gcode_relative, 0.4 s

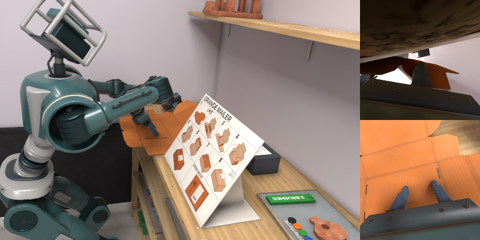R 429 102 838, 63 -9 -77, -14 -99 0, 60. L 626 258 862, 14 -96 -24, 91 3 42, 0. Base. Camera -28 -1096 1408, 41 84 -37, 91 -41 8

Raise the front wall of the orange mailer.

T1 G91 G1 X0.0 Y0.0 Z0.0 A0.0 B0.0 C0.0 S59.7
T2 G91 G1 X-46.2 Y-11.5 Z30.9 A2.8 B-1.5 C-7.6 S0.0
